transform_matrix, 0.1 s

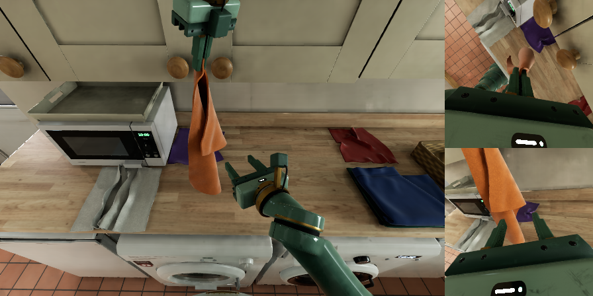R 400 -46 1234, 88 36 -30, 38 -93 0, 55. L 505 50 1447, 17 24 -96, 68 -73 -6, 3. Base. Head 0 46. Camera 97 0 1605, 70 0 -72, 0 -100 0
right matrix: 0.274 0.377 0.885 0.400 0.112 -0.926 0.360 -0.046 0.955 0.000 -0.296 1.234; gripper: 0.055
left matrix: 0.713 0.681 0.169 0.505 0.640 -0.730 0.240 0.050 0.287 -0.063 -0.956 1.447; gripper: 0.003
base: 0.000 0.000 0.000
head: 0.001 0.799

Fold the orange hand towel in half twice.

right matrix: 0.277 0.353 0.894 0.402 0.105 -0.936 0.337 -0.033 0.955 0.000 -0.296 1.236
left matrix: 0.646 0.743 0.173 0.506 0.705 -0.668 0.239 0.050 0.293 -0.032 -0.956 1.447; gripper: 0.000
